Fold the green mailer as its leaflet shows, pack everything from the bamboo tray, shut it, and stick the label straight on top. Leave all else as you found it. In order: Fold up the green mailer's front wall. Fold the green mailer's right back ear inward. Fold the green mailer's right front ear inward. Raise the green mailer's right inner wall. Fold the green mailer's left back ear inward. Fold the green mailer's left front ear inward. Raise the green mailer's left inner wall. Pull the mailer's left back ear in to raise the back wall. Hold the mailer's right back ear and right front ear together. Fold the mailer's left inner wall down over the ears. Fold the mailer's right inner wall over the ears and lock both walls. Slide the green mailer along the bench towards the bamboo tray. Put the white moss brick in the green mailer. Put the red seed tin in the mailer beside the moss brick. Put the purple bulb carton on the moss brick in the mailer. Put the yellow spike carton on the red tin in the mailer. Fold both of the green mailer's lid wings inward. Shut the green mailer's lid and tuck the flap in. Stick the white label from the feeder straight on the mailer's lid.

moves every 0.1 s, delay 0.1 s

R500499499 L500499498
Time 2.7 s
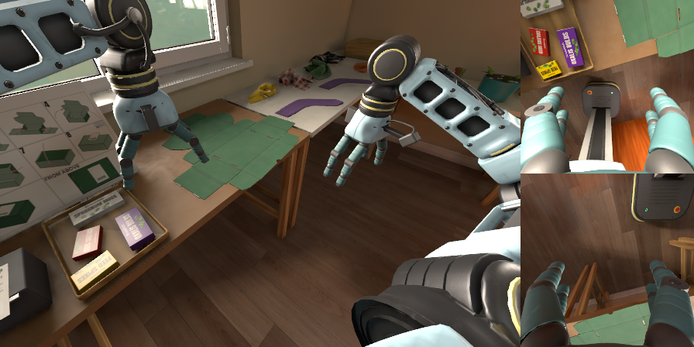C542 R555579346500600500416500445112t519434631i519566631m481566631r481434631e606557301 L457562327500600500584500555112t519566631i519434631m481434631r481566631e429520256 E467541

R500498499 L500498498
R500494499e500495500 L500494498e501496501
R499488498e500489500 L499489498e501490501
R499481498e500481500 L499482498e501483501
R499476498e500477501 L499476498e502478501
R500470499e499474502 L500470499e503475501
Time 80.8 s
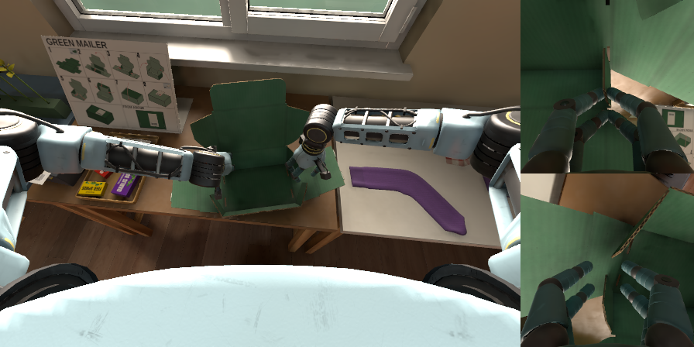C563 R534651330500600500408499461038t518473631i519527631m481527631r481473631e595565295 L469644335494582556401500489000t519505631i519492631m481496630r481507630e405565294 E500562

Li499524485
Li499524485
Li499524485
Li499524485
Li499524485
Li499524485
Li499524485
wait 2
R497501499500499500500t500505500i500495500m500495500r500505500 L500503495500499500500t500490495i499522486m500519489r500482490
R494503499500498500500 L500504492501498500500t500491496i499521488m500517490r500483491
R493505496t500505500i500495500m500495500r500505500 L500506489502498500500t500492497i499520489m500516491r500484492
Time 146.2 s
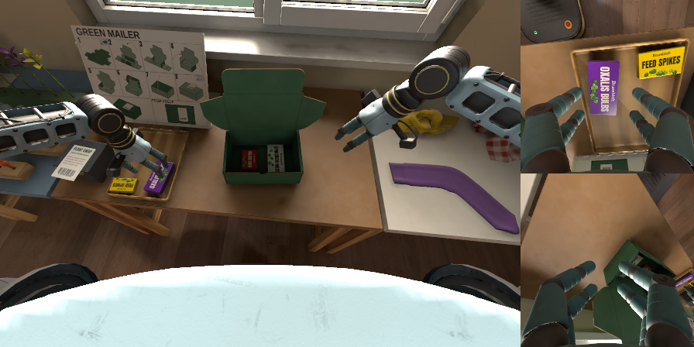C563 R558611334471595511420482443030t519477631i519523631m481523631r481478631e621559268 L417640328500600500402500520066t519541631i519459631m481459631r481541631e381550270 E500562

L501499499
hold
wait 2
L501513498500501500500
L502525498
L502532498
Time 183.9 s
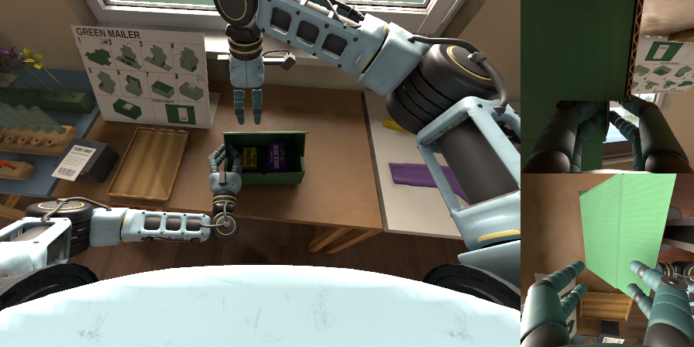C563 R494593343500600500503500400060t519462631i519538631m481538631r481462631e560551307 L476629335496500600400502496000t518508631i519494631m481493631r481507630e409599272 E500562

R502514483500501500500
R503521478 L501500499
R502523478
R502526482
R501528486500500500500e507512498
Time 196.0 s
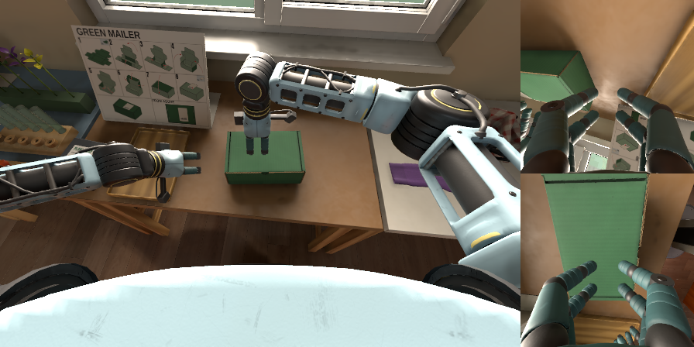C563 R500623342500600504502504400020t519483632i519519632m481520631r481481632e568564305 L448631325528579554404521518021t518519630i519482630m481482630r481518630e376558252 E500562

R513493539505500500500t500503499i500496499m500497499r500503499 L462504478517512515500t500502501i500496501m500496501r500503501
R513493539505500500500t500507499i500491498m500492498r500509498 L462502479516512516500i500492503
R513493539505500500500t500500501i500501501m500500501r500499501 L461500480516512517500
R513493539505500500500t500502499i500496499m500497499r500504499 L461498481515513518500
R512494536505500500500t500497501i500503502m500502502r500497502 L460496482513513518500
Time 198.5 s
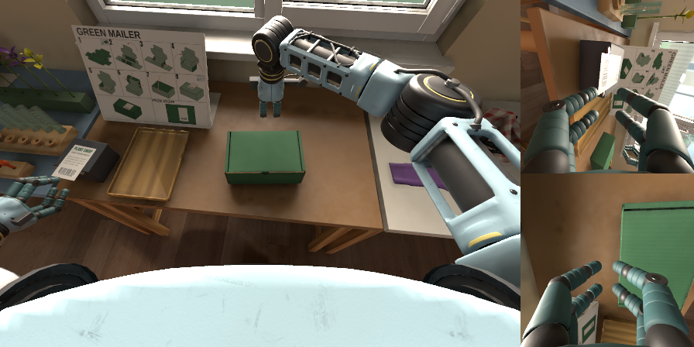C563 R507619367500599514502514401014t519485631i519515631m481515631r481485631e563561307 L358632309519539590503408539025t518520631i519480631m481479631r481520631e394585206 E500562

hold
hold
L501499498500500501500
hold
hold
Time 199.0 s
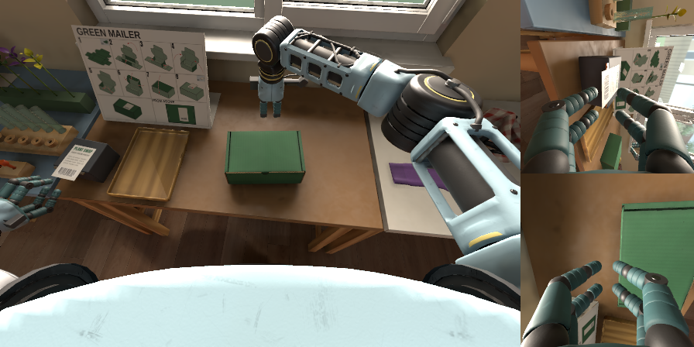C563 R507619367500599514502514401014t519485631i519515631m481515631r481485631e563561307 L354633309520537591508407537025t518520631i519480631m481479631r481520631e393586208 E500562

hold
L501504502507500499500
L501509505513500497500
L502513508518500496500
L503513509518501496500
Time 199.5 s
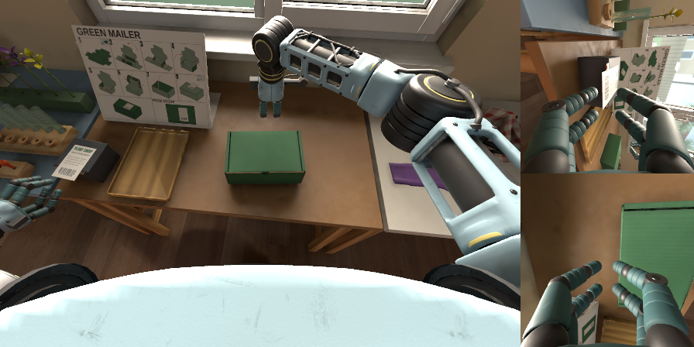C562 R507619367500599514502514401014t519485631i519515631m481515631r481485631e563561307 L354635310521530593506405529025t518520631i519480631m481479631r481520631e396592212 E500562

L504511510515500497500
L504507510512500497500
L504505512510500498500
L504503513510500498500
L505503515509500498500
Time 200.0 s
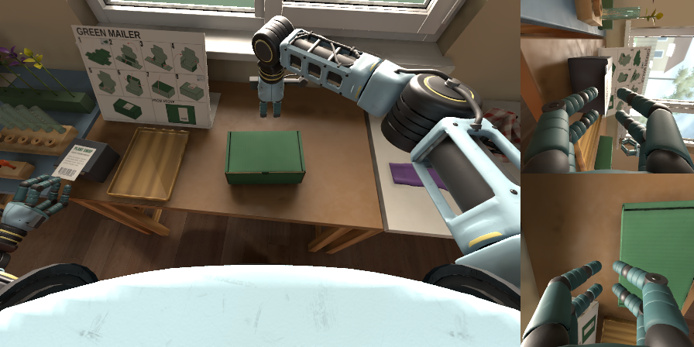C563 R507619367500599514502514401014t519485631i519515631m481515631r481485631e563561306 L355639315522508597502400508025t518520631i519480631m481479631r481520631e399600222 E500562

L505503516509500498500
L504502512
hold
hold
hold
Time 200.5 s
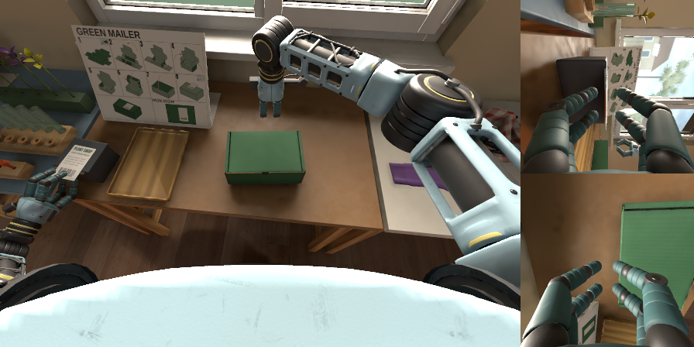C563 R507619367500599514502514401014t519485631i519515631m481515631r481485631e563561306 L356640320522500598500400500025t518520631i519480631m481479631r481520631e400602228 E500562

hold
hold
Lt500495500i500505500m500504500r500496500
hold
Li500505500m500504500r500496500
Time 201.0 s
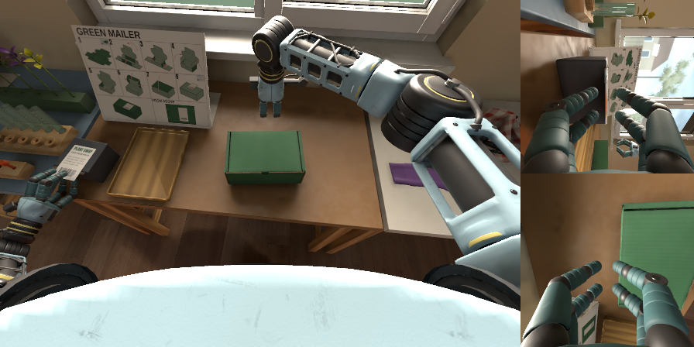C563 R507619367500599514502514401014t519485631i519515631m481515631r481485631e563561306 L356640320522501598500400500017t518516631i519483631m481482631r481517631e400602229 E500562

Lt500495500i500505500m500504500r500496500
Lt500495500i500505500m500504500r500496500
Li500505500m500504500r500496500
Lt500495500i500505500m500504500r500496500
Lt500495500i500505500m500504500r500496500
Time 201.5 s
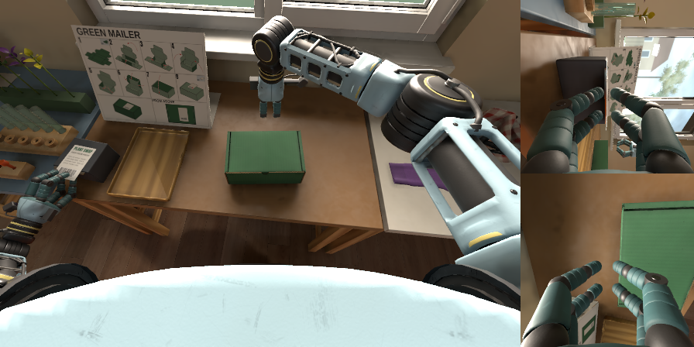C563 R507619367500599514502514401014t519485631i519515631m481515631r481485631e563561306 L356640320522501598500400501004t518510631i519490631m481487631r481512631e400602229 E500562

Li500505500m500504500r500496500
Lt500495500i500505500m500504500r500496500
Li500504500m500504500r500496500
Lt501500500i500501500m500504500r500496500
Lt500499499i500502499m500499500r500498500
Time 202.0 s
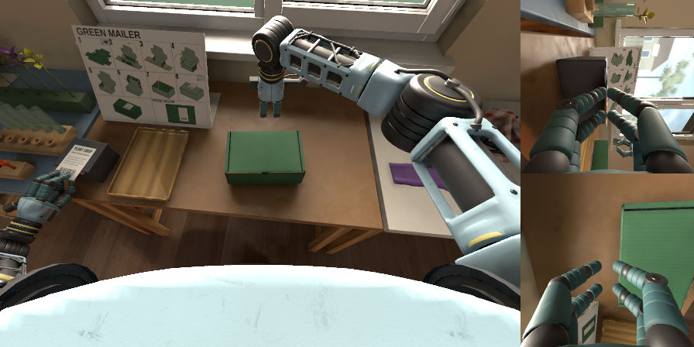C563 R507619367500599514502514401014t519485631i519515631m481515631r481485631e563561306 L356640320522501598500400500000t519507632i519492632m481492631r481507631e400602229 E500562

Lt500495498i500509496m500505498r500495498
Lt500490496i500514493m500511495r500490495
Lt500488494i500518491m500515492r500486492
Lm500514493
Lm500513493
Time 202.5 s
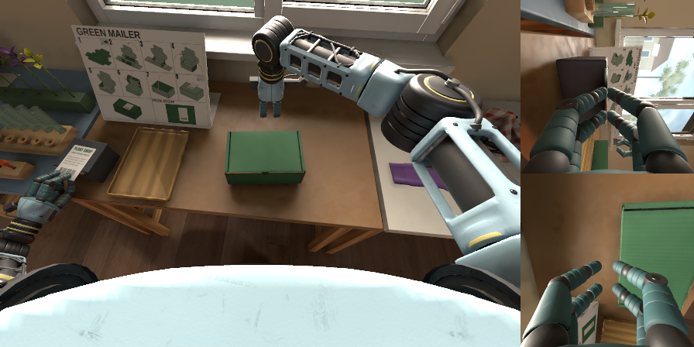C563 R507619367500599514502514401014t519485631i519515631m481515631r481485631e563561306 L356640320522501598500400501000t519505631i519494631m481494630r481505630e400602228 E500562

Lt500490495
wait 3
L501492499495500501500
L501486500489500502500
L501478500484500504500
L501475501483500504500
L501471501485500504500
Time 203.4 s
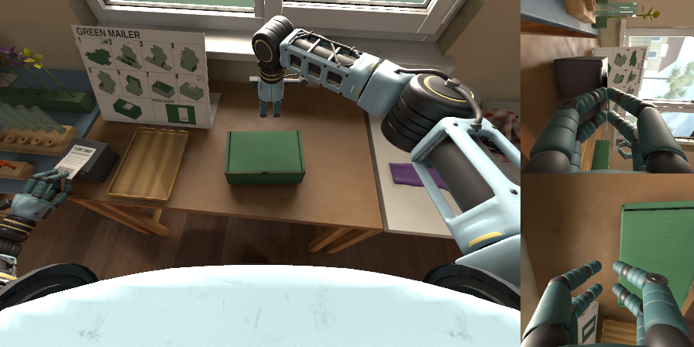C563 R507619367500599514502514401014t519485631i519515631m481515631r481485631e563561306 L356635320522515596503401515000t519505631i519494631m481494630r481505630e397597220 E500562

L502467502488500503500
L503465501492500502500
L503464501
L504465501498500501500
L506467501
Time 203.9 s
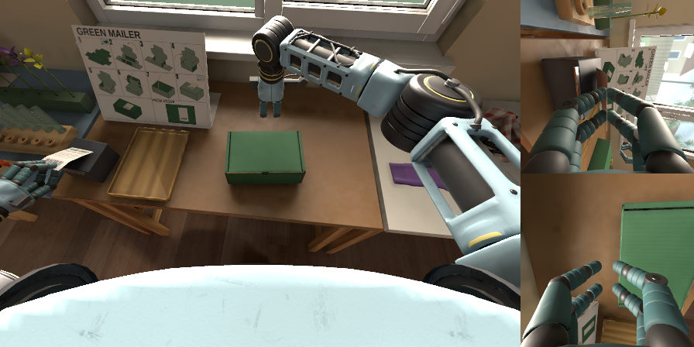C563 R507619367500599514502514401014t519485631i519515631m481515631r481485631e563561306 L356622321521527594506404527000t519505631i519494631m481494630r481506630e391586211 E500562

L512472503499500500500
L519477505
L528482508499499500500
L536486510498499500500
L545489513497498501500e497485491
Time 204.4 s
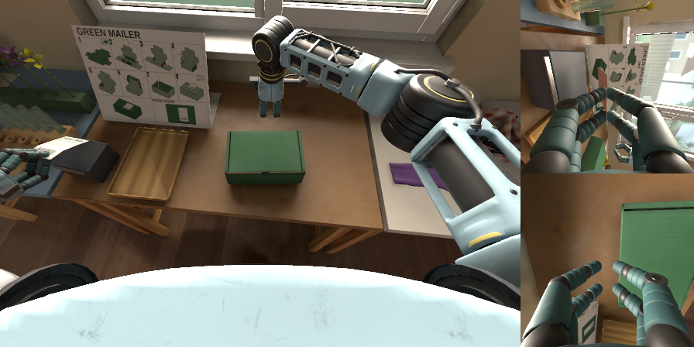C563 R507619367500599514502514401014t519485631i519515631m481515631r481485631e563561306 L363614323520529594506404529000t519505631i519494631m481494630r481506630e390580207 E500562

L553491516497498501500
L561492518496497501500
L566492520496497501500
L570491521496497501500
L574491522496497500500e463427554
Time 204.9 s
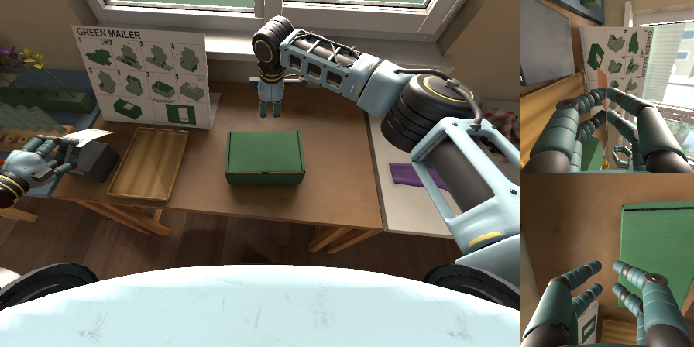C563 R507619367500599514502514401014t519485631i519515631m481515631r481485631e563561307 L384611331515535592506406534000t519505631i519494631m481494630r481506630e382565209 E500562

L578494521497497500500
L580499517497497499500
L579503510497496500500
L577504505498496500500
L576506499500497500500
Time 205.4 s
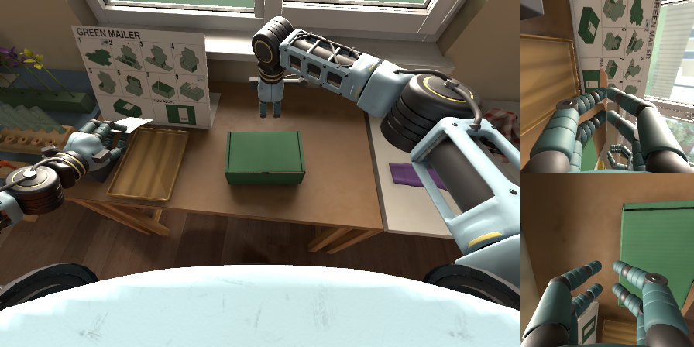C563 R507620367500599514502514401014t519485631i519515631m481515631r481485631e563561306 L414609338511538592505408538000t519505631i519494631m481494630r481505630e374551233 E500562

L576507496502497500500
L576508495503497500500
L576509494503497500500
L576509493503497500500e533533581
L576508493503497500500e545536579
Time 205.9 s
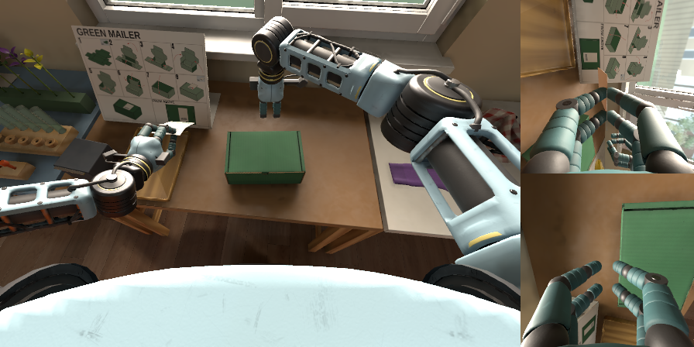C563 R507619367500599514502514401014t519485631i519515631m481515631r481485631e563561306 L445613338507536593503407536000t519505631i519494631m481494630r481505630e379561262 E500562

L576508493503497500500e555538573
L576509493503497500500e564540564
L577509492503497500500
L577508492503497500500
L577508492503497500500
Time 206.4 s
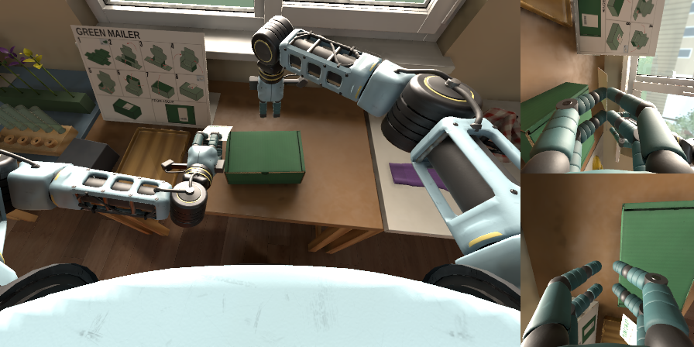C563 R507619367500599514502514401014t519485631i519515631m481515631r481485631e562561306 L475616336503532595502405532000t519505631i519494631m481494630r481505630e404577288 E500562

L577508492503497499500
L577508492503497499500i500518490m500512494r500488494
L573508493503498499500
L553505494
hold
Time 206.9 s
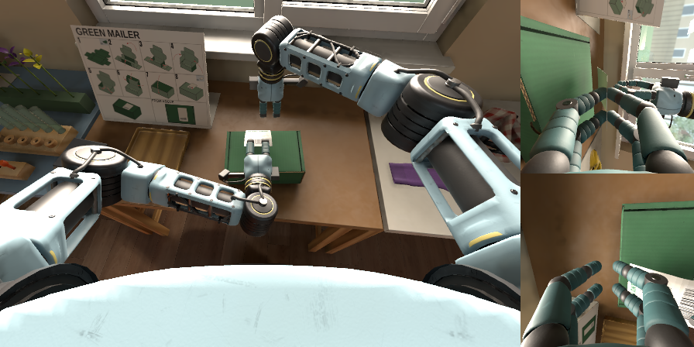C563 R507619367500599514502514401014t519485631i519515631m481515631r481485631e562560306 L504620334498528596500404528000t519505631i519494631m481494630r481506630e434589293 E500562

hold
hold
hold
hold
hold
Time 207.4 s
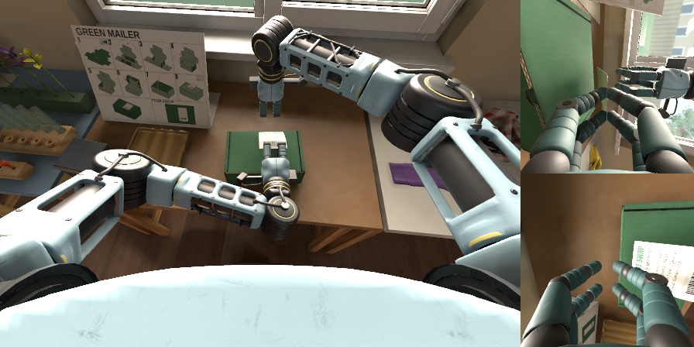C563 R507619367500599514502514401014t519485631i519515631m481515631r481485631e562561306 L509620333498528596499404528000t519505631i519494631m481494630r481506630e436590293 E500562

hold
L500500500
L499500500
hold
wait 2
R502504492499500500500 L500506499495499500500
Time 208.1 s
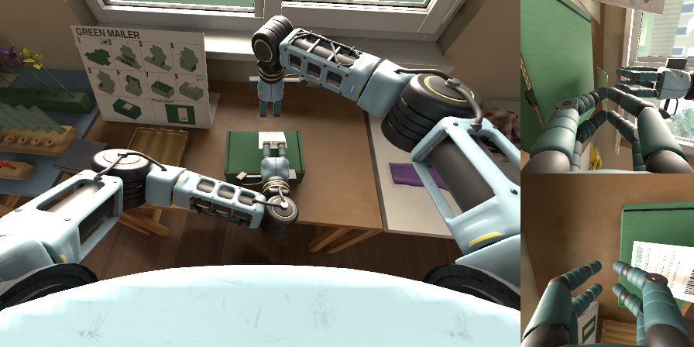C563 R507619367500599514502514401014t519485631i519515631m481515631r481485631e562561306 L509620333499528596499404528000t519505631i519494631m481494630r481506630e436589293 E500562

R504508486497500500500 L499513500490498499500e499500499
R505511481496500500500 L499518500485498499500
R505512479495500500500 L499518499483499499500
R506513478495500500500 L499517498481500499500
R506513478495500500500e511506498 L500516497479500499500
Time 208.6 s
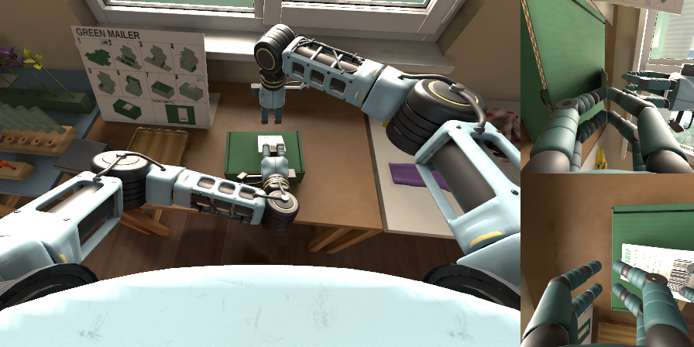C563 R508623361500600510502510400014t519485631i519515631m481515631r481485631e566563305 L508626333497543590498410543000t519505631i519494631m481494630r481506630e435590292 E500562

R506513478495500500500e512506497 L500515498478500500500
R505512480495500500500e509503498 L500513499478500500500
R504508485e506504498 L500508499484500500500
Re502503499
hold
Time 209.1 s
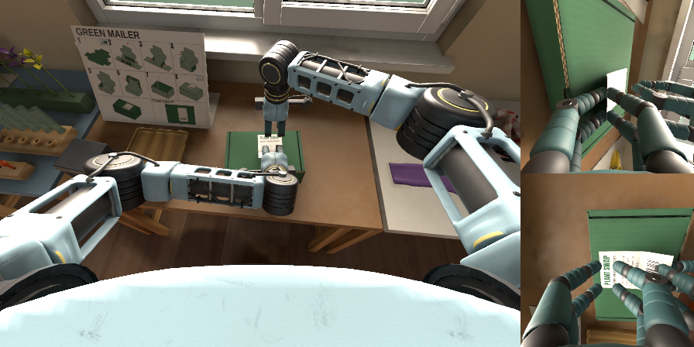C563 R510628353500600504502504400014t519485631i519515631m481515631r481485631e570565304 L508632333497566575497425566000t519505631i519494631m481494630r481506630e434590292 E500562

R500500498
hold
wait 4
R499499499
hold
hold
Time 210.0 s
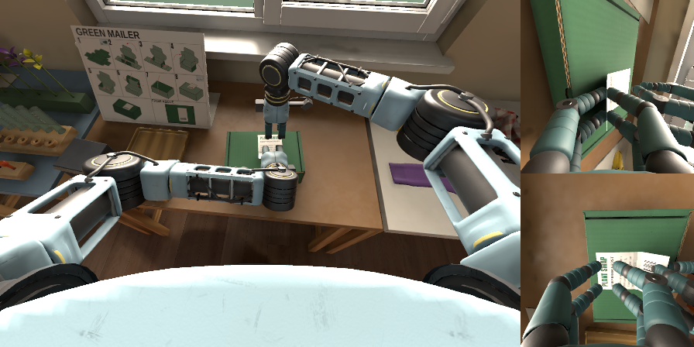C563 R510628353500600503502503400014t519485631i519515631m481515631r481485631e570565304 L508632333497567574497426567000t519505631i519494631m481494630r481506630e434590292 E500562

hold
R500506495499500500500
R500512492498500500500
R500515491
R500514492498500500500
R500511495
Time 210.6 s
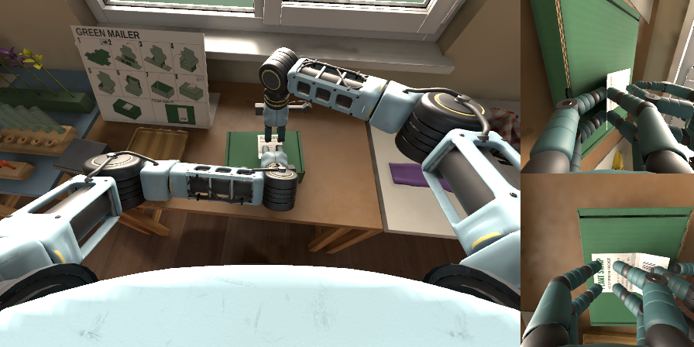C563 R510632351500600501502501400014t519485631i519515631m481515631r481485631e570567304 L508632333497567574497426567000t519505631i519494631m481494630r481506630e434590292 E500562

R500510496
R500509498
R500508498
R500507499
L499499498
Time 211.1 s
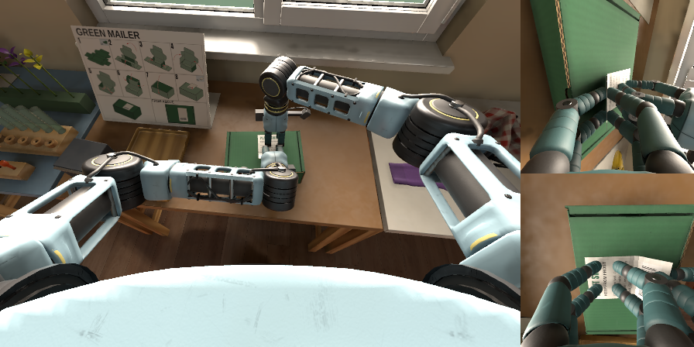C563 R510635351500600500502500400014t519485631i519515631m481514631r481485631e570568304 L508633333497567574497426567000t519505631i519494631m481494630r481506630e434590293 E500562

hold
Rm500501500
hold
hold
Rm500501501 Lt500495498i501510496m501506498r501494498
Rr500499501 Lt500499500i500499500m500499500r500499500
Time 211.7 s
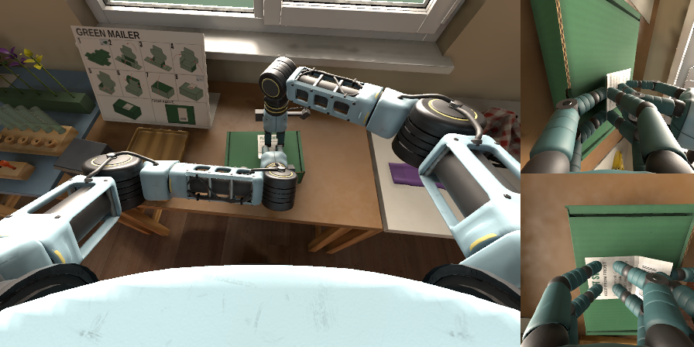C563 R510635351500600501502501400014t519485631i519515631m481515630r481486631e570569304 L508633333497567574497426567000t519505631i519494631m481494630r481506630e434590293 E500562

Lt500502500i500498500m500498500r500502500
Ri500499500 Lt500504500i500496500m500496500r500504500
Rt499499501 Lt500509500i500493499m500493500r500508500
Li500493499m500493500r500508500
Rr500498501 Lt500505500i500494498r500505500
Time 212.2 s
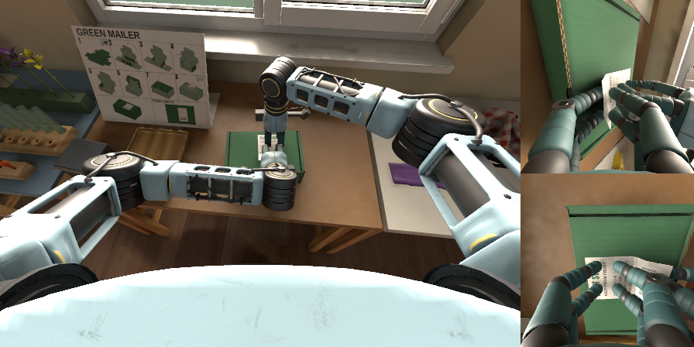C563 R510635351500600501502501400013t519486631i519515631m481515631r481486631e570569304 L508632333498567574497426567011t519513631i519486632m481487631r481512631e433590293 E500562

hold
Rt500498501m500501501
Rm500501502
hold
Li500501499
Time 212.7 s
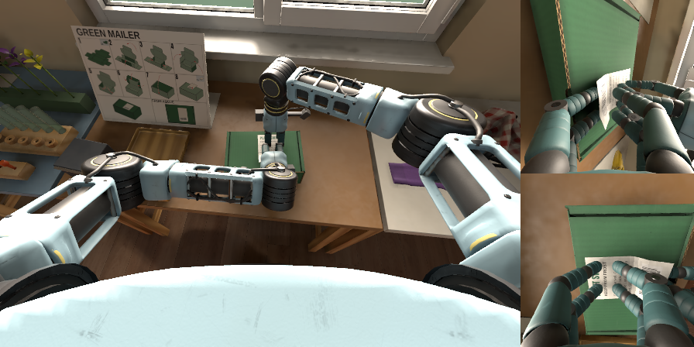C562 R510635351500600501502501400013t518485631i519515631m481514631r481485631e570569304 L508632333498567575497425567016t519514631i519483631m481484631r481514631e433590293 E500562

Rt500498501
Ri500501500 Li500502499
Rm500502501 Li500502500m500501500
L500499496i500503500
Rm500503501 L500499494
